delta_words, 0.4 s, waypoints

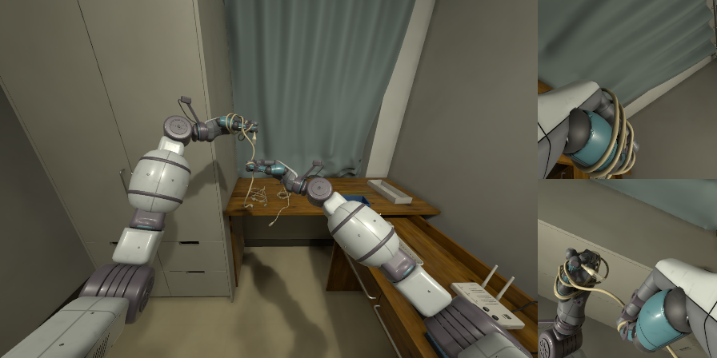R -62 207 611, -96 -21 -18, -18 0 98, 0, tips 20 56 151, 30 66 156, 6 64 153. L -59 77 682, 99 6 -9, -9 0 -100, 0, tips 15 -49 153, 30 -60 154, 6 -61 153. Base. Head 0 23. Camera 770, 0 39 92, 100 0 0

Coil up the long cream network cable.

R right 0 open 1t503507498i499487495m500498500 L up 1 tipaway 0 open 1t510469487i499517492m501508496 B501499500
